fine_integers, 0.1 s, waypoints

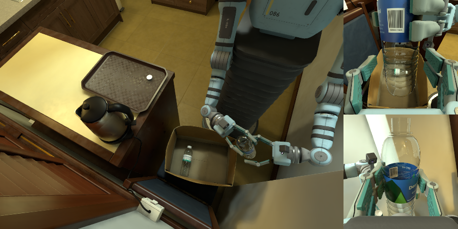R 501 57 1040, 47 85 24, 87 -40 -29, 56. L 490 81 978, 20 -90 -38, -97 -24 5, 88. Camera 755 -72 1720, -34 -27 -90, -45 89 -10
50126,5663,103984,-13876,-5560,-14788,5604,48984,8058,97803,17089,-12901,10934,8801

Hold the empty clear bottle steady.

50074,5727,104079,-13869,-5598,-14788,5494,49157,7419,97437,17142,-12920,10940,5099
